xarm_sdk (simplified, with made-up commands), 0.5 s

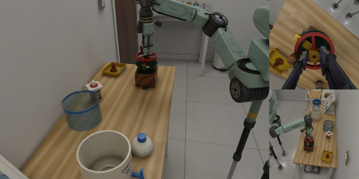R 664 -249 196, 0 0 -100, -49 87 0, 28. Base. Camera 573 771 623, 13 -83 -55, -99 -13 -5
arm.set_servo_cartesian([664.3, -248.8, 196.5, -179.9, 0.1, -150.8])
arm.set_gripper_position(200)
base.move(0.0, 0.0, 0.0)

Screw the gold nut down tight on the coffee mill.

arm.set_servo_cartesian([664.6, -248.7, 195.6, -179.9, 0.1, -147.9])
arm.set_gripper_position(306)
base.move(0.0, 0.1, 0.0)
